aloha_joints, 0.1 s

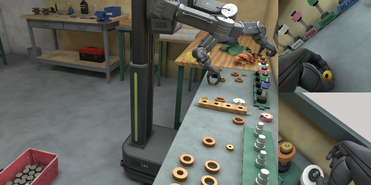R joints 72 -3 -87 59 44 -55 67, 613 143 163, -2 21 -98, 99 17 1, 26, tips 13 13 91, 13 66 92, 5 37 62, -9 34 56, -18 33 50. L joints 81 -5 -139 109 39 -81 154, 349 -3 13, -1 -1 -100, -97 -25 1, 22, tips 13 -22 104, 20 -57 105, 5 -57 105, -8 -34 55, -18 -33 50. Torso joints 780. Base. Camera 442 -1351 563, -35 83 -43, 92 39 0
[1.420, -0.091, -2.434, 1.907, 0.674, -1.416, 2.684, 0.27, 0.013, -0.022, 0.104, 0.020, -0.057, 0.105, 0.005, -0.057, 0.105, -0.008, -0.034, 0.055, -0.018, -0.033, 0.050, 1.264, -0.051, -1.515, 1.031, 0.776, -0.953, 1.173, 0.32, 0.013, 0.013, 0.091, 0.013, 0.066, 0.092, 0.005, 0.037, 0.062, -0.009, 0.034, 0.056, -0.018, 0.033, 0.050, 0.780, 0.000, 0.000, 0.000]

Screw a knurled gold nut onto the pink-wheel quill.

[1.420, -0.091, -2.434, 1.907, 0.674, -1.416, 2.684, 0.05, 0.014, -0.039, 0.099, 0.019, -0.050, 0.103, 0.005, -0.050, 0.103, -0.008, -0.034, 0.053, -0.018, -0.033, 0.049, 1.264, -0.050, -1.515, 1.031, 0.776, -0.953, 1.173, 0.32, 0.013, 0.013, 0.091, 0.013, 0.066, 0.092, 0.005, 0.037, 0.062, -0.009, 0.034, 0.055, -0.018, 0.033, 0.050, 0.780, 0.000, 0.000, 0.000]
